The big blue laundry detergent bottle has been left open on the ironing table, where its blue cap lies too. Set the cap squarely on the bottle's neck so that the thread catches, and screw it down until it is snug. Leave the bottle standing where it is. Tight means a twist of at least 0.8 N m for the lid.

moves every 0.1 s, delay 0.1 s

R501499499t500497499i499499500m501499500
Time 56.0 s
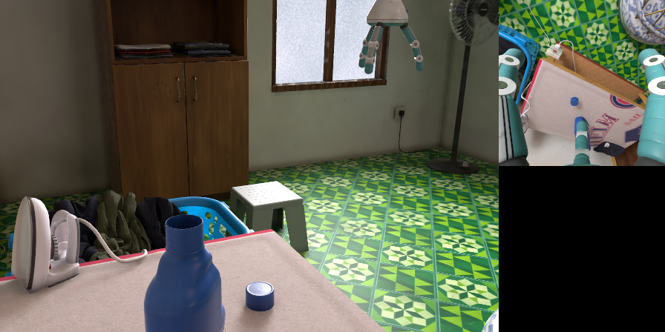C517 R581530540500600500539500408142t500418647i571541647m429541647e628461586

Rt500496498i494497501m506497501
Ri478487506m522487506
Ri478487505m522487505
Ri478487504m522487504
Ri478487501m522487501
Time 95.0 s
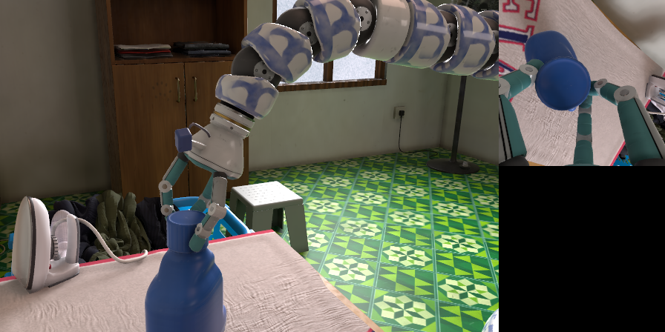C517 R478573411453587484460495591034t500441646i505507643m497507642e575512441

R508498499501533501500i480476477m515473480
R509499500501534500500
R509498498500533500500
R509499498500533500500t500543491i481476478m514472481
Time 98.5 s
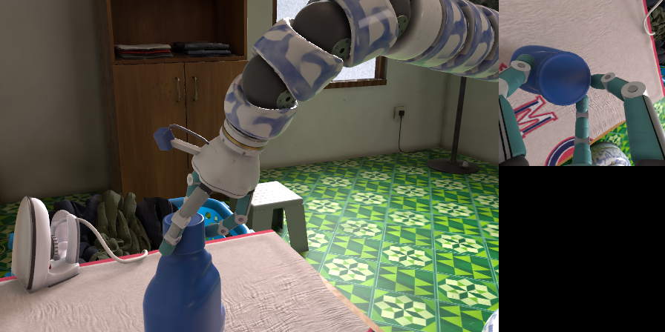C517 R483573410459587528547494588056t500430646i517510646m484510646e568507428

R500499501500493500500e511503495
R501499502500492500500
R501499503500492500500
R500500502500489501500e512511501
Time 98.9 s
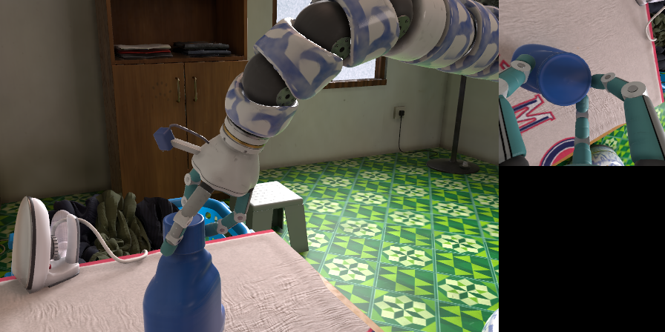C517 R483573411457587523539495592056t500430646i517510646m484510646e571507427

R498499502500484501500e513516504
R498499503501480501500
R496498505501476501500
R495498504501472501500
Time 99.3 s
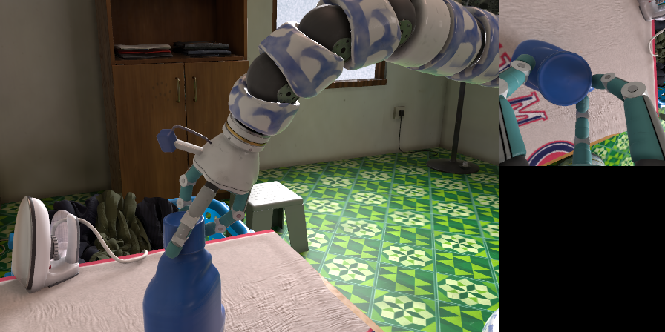C517 R482573411453587514518494598056t500430646i517510646m484510646e576511429

R494498503500469501500
R495499503500468500500
R495500502500467500500
R494498500500467500500
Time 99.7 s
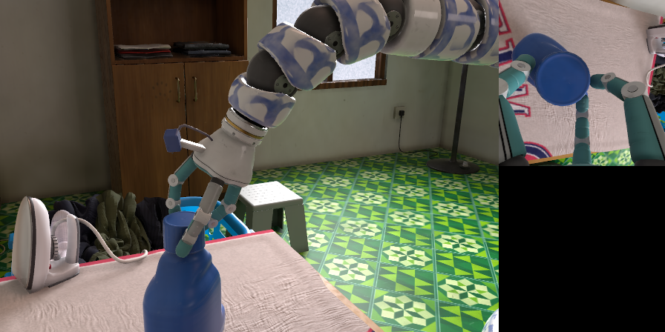C517 R479573412451587497484494598056t500430646i517510646m484510646e576502436

R494498499499467501500
R494499498499467501500e493533520
R494498499499467500500
R493499498500465500500
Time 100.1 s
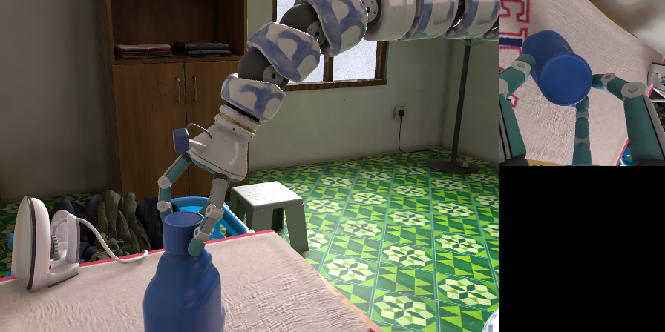C517 R477574412455587481453495588056t500430646i517510646m484510646e573500444

R493494494500462501500
R494496495500464501500
R494496495499466501500
R495499496500467500500
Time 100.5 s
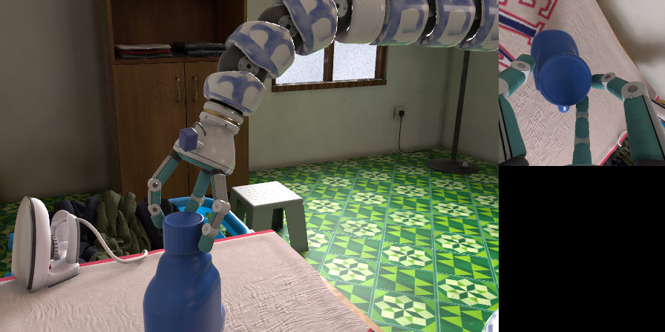C517 R475573410463587467426494566056t500430646i517510646m484510646e564498453

R495498497499470500500
R497498497500473500500
R498499498499481499500
Re493552502
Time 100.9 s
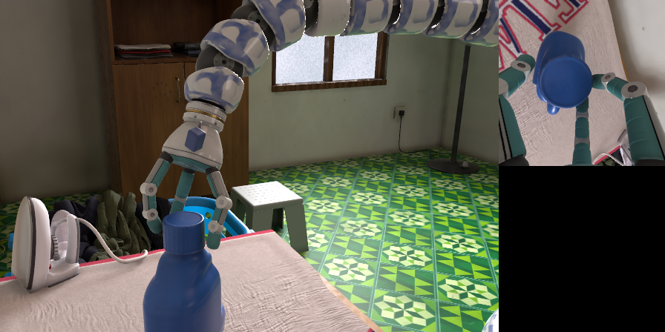C517 R474573408475587458409494542056t500430646i517510646m484510646e554496460

R501499499
R503500499500498500500
hold
hold
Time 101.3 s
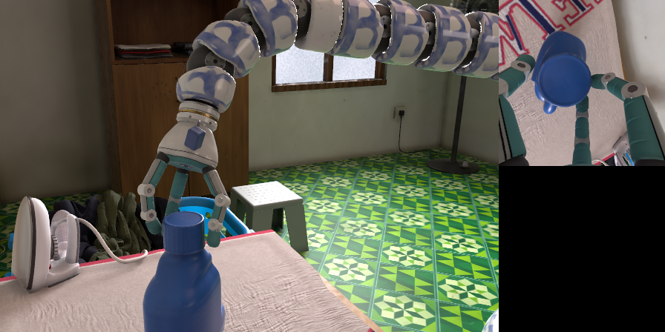C517 R474573408477587456408494538056t500430646i517510646m484510646e554509459

R501498500
Rt500509500i496498500m503498500
Rt500514500
Rt500514500i496497500
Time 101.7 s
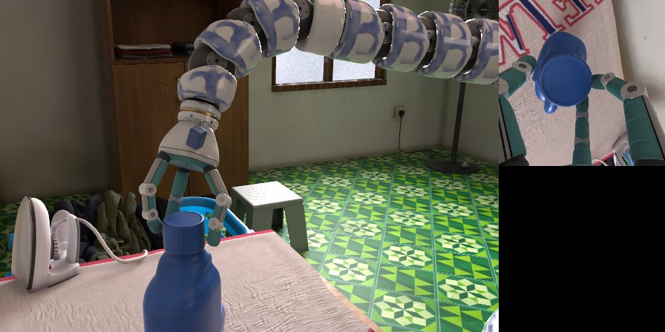C517 R474573408477587456408494538048t500438646i515509647m486509646e554509459

Rt500510500i496497500m503498500
R501499500t500508500i494495496m505496497
Rt500523499i478486485m521487486
Rt500537494i466479470m533480471
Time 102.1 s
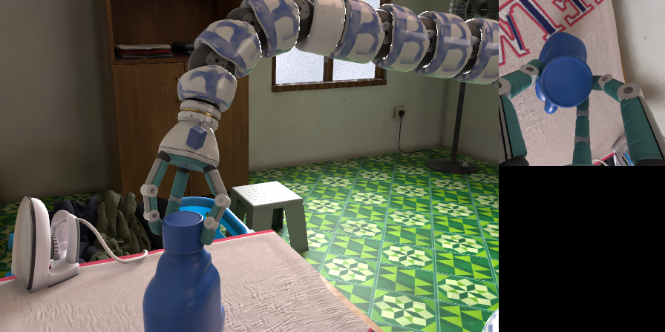C517 R474573408477587456408494538042t500442646i512509646m488508646e554509459

Rt500543490i464477465m536478466
Ri469477469m529477471
Rt500544489i475477473m522477476
Rt500542490
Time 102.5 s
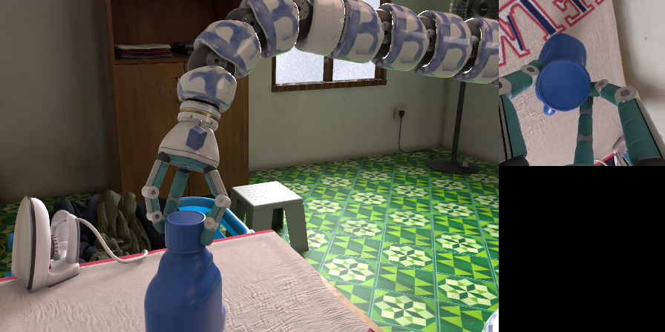C517 R474573408477587456408495538034t500443646i504508643m497509642e554509459

Rm521476476
hold
Ri476476474m521475477
R502499501500506500500
R503499503500514501500
R506499504500523501500i477476475m519475478
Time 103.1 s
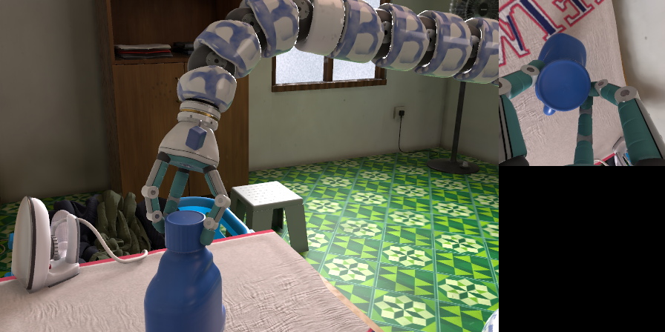C517 R474573408476587456409495541034t500443646i505508643m497509642e556509458

R508498504501529501500
R508498504501533501500
R508498504501535501500t500542490i478476475m518474478
R508499504500536501500
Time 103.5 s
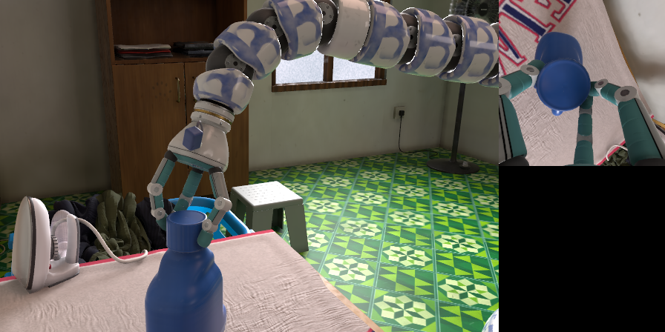C517 R476573410464587466425495566034t500443646i505508643m497508642e567512451

R509499503500536501500i478476476m517474479
R510499502500536501500
R510498501501536500500i479476477m516474480
R510498500501536500500
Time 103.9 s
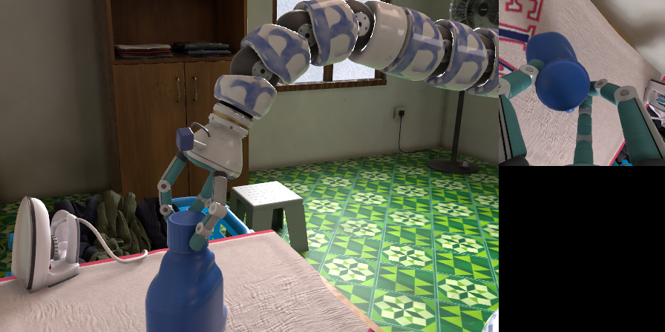C517 R478573412453587484461495592034t500442646i505507643m497508642e575517443

R509498499501536501500
R510499499500537501500i480476478m515473481
R510499497500536500500
R508499497499534500500m513473482
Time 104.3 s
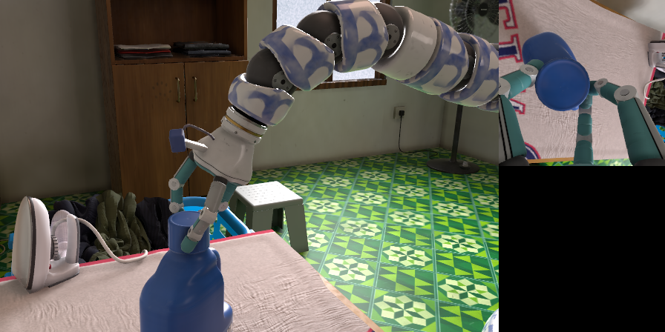C517 R481573412450587504499494600034t500442646i506506643m497507642e577520434

R507499497499530500500
R505498498500521501500t500543490i480476478m511473482
R503498499500512501500
Ri481476479m511472483
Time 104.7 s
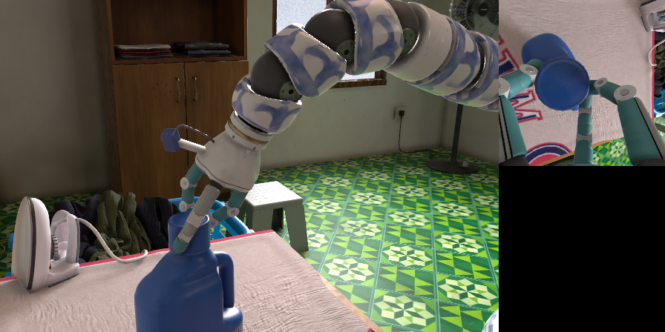C517 R482573411452586517523494597034t500441646i506506643m497507642e576518428

hold
R501499500t500543490m510472483
hold
Rt500523498i492487491m503486494
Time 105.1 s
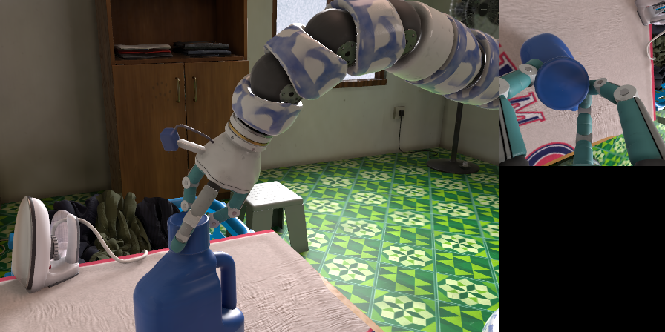C517 R482573412453586518526494596034t500441646i506506643m497506642e575518428

Rt500493501i509505499m491505499
Rt500483498i511507502m491506499
Rt500474494i520512508m491506499
Rt500475492i520512507m490507500
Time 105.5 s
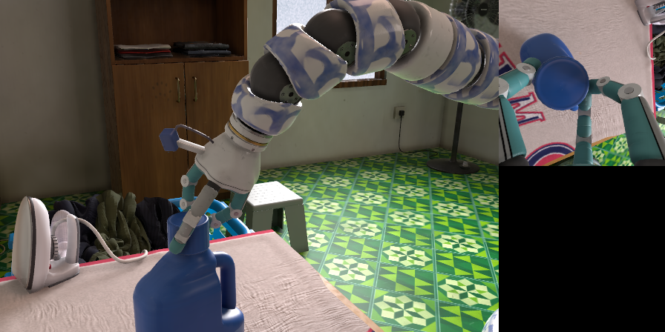C517 R482573412453586518526494596051t500430645i513510644m491510641e575518428

Rt500481493i521512505m486507503
Rt500487495i523511502m489503505
Rt500491497i523511501m494500505
Rt500492497i523511499m498497503
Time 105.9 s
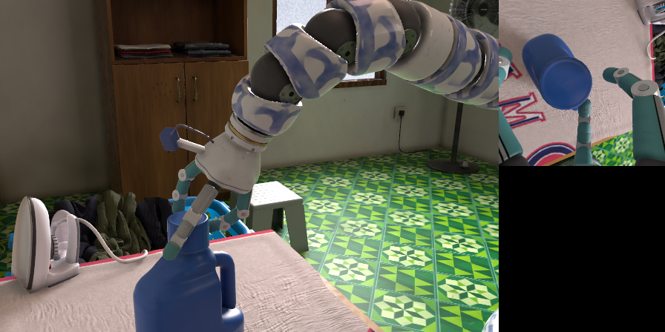C517 R482573411453586518526495596096t500406637i539524651m477516644e575518428

Rt500492496i522512496
Rt500492496i522512494
Rt500492496i522512492
Rt500493496i521512490
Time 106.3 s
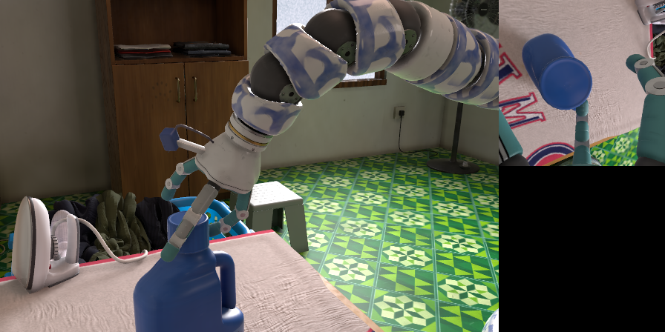C517 R482573411453586518526495596122t500396633i566538647m477514646e575518428

Rt500492494i520512487
Rt500492493i519511486
Rt500495495i515509488
Ri510506492
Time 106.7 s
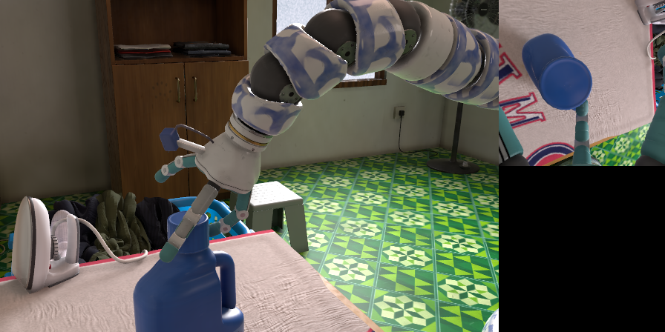C517 R482573411453586518526495596142t500385625i590552634m477514646e575518428

Rt500501500i506503495
R502499499t500503501
Rt500503502
hold
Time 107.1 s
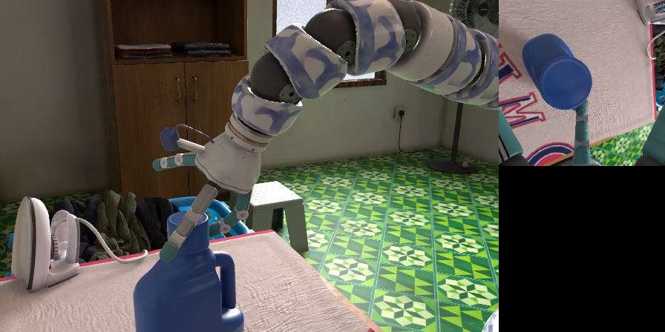C517 R483573411453586518526495596142t500387625i598556627m477514646e576518428

hold
hold
R501486500
R501473500501496500500
R501465500506484500500
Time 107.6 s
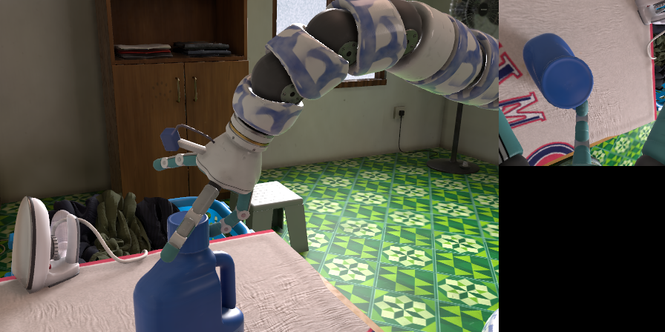C517 R483570411452586517525494597142t500388626i598556627m477514646e576516428

R501466500511469499500
R501471500515458500500e513497509
R500475500517453501500e513502511
R501480499518451503500e513508515
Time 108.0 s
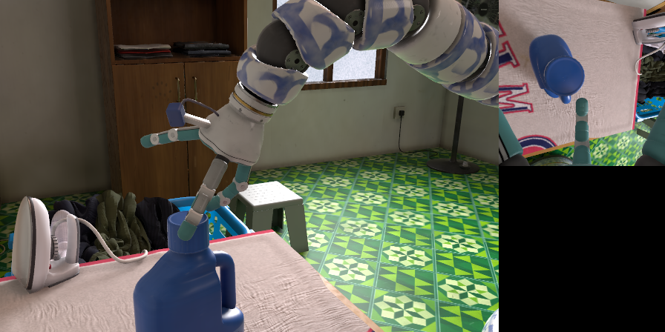C517 R483560411448585509487482597142t500388626i598556627m477514646e579514430

R501485500518451503500e507514521
R500487500518451504500
R500488499518451505500
R501492499518451507500
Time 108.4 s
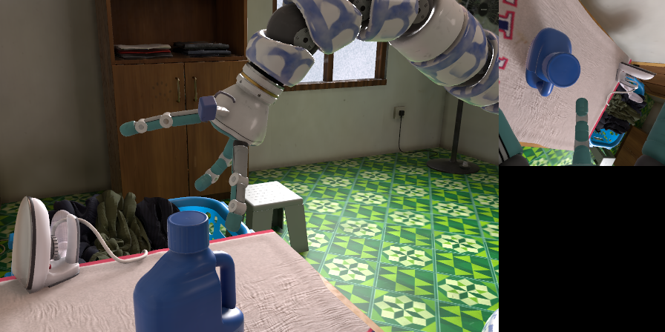C517 R482556410443582496442463572142t500388626i598556627m477514646e581520437

R500491499518451508500
R500493499518450509500
R499494499517451509500
R500496499517451510500
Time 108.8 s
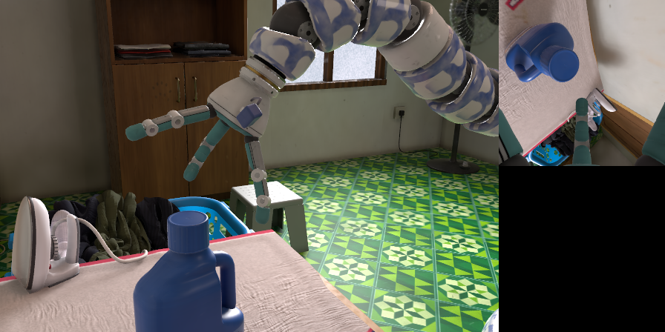C517 R482554409442580483420449531142t500388626i598556627m477514646e576527449

R500497499516451511500
R500498499516451512500
R499497499515451513500
R499498499515451514500
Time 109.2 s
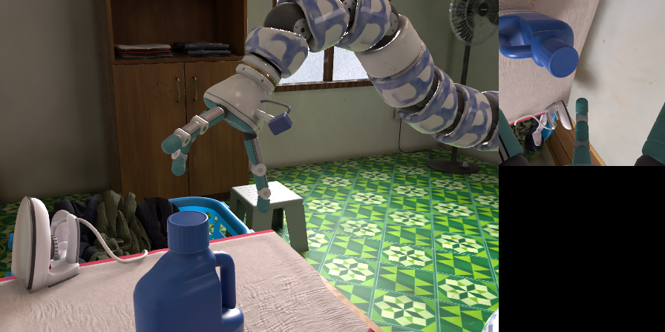C517 R482553408447577465427437472142t500388626i598556627m477514646e569533461

R498499500514451515500
R499498498513451516500
R499498498512451517500
R498499495511452518500
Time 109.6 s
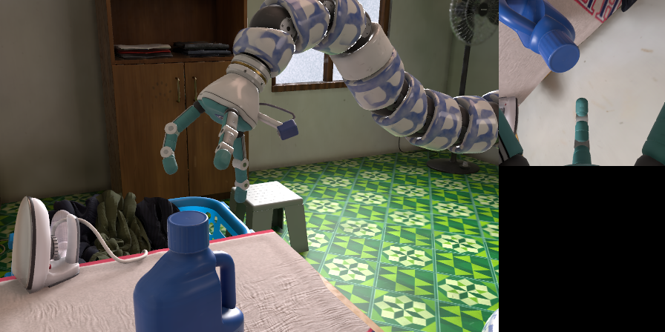C517 R482553408455576453459436436142t500388626i598556627m477514646e560535471

R498500492511452519500
R498502489510452520500
R498503488509452521500
R498506488507452522500
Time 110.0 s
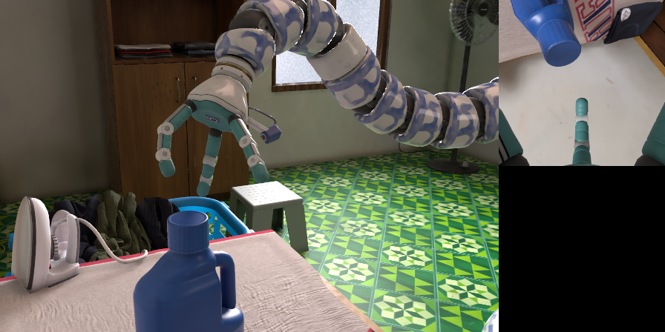C517 R481554404470574440518443420142t500388626i598556627m477514646e553534474

R498509488506453523500
R498514488505453524500
R498522488504456523500
R498535489502468517500
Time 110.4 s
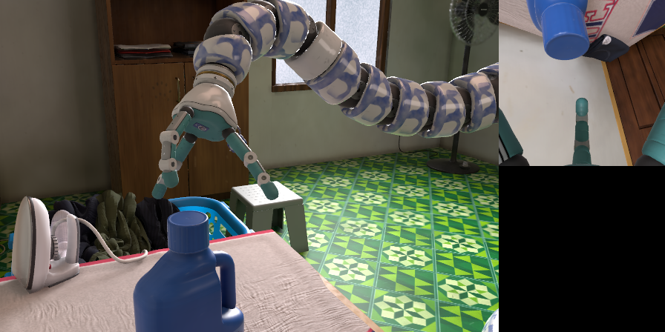C517 R481558401483573434562456435142t500388626i598556627m477514646e546531476

R499548490501482510500
R500556492
R501558495
R500548498
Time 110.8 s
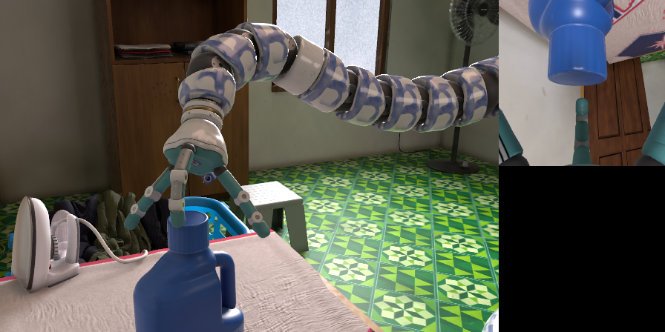C517 R480572397490572431580465451142t500388626i598556627m477513646e545539476

R501537500
R501523500
R501512500
hold
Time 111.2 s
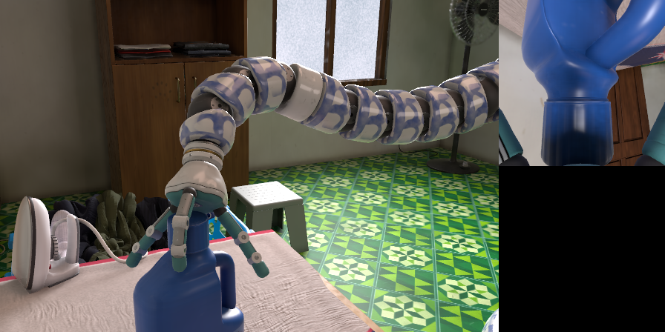C517 R480584397489572431580465451142t500388626i598556627m477513646e546545477

hold
hold
R502500499
R502501498
R502504498
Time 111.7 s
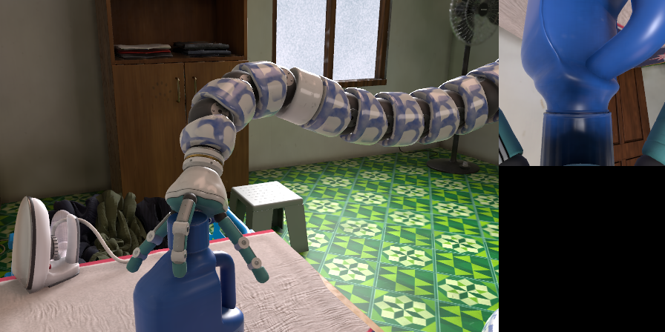C517 R480585397489572431580465451142t500388626i598556627m477513646e546546477

R502506498
R501509499
R501511499m501499501
R501513499m503498501
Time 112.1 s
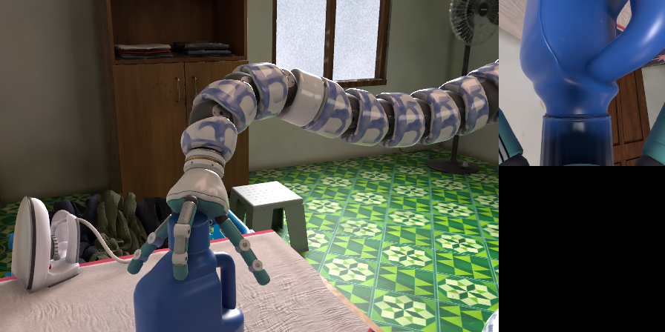C517 R481586397489572432580465450142t500388626i598556627m475514647e546546476

R501515498m505497501
Rm508496500
Rm511494498
Rm515492496
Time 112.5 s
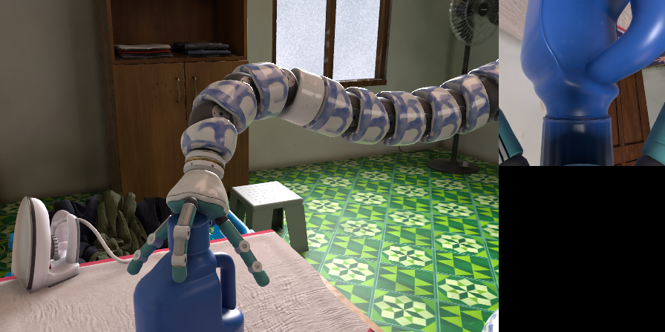C517 R480586397489573432580466450142t500388626i598556627m474515648e546545476

Rm517490493
Rm517489492
Rm516490492
Rm512492495
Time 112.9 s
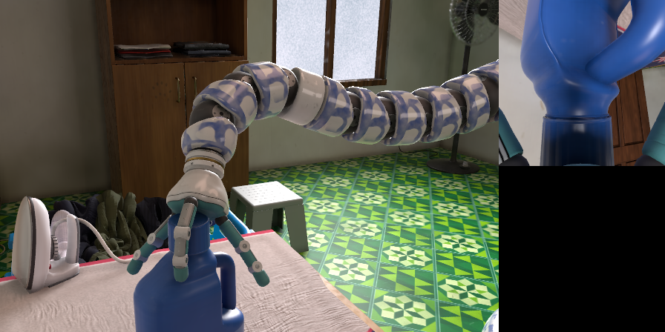C517 R481586397489573432580466450142t500388627i598556627m482510643e546545475

Rm508495500
Rm504497503
Rm504498503
R501515499497500500500m503498503
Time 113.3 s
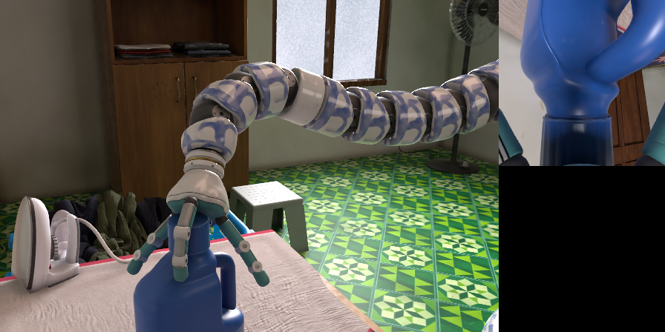C517 R481586397489573432580466450142t500388627i598556627m477513647e546545475

Rm504498502
Rm507497500
Rm511495497
R502515498498499499500m513493495
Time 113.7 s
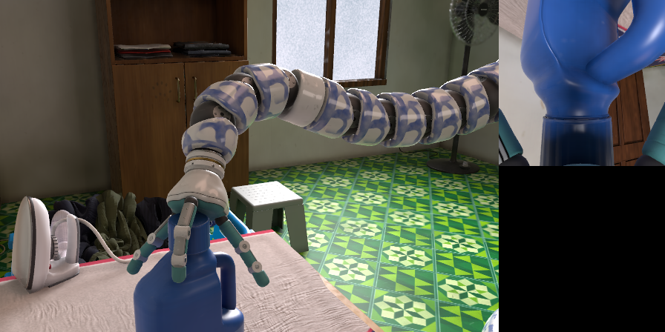C517 R480586397488572432580466450142t500388626i598556627m474515649e546546476

Rm513493494
Rm512493494
R501515499m512493494
hold
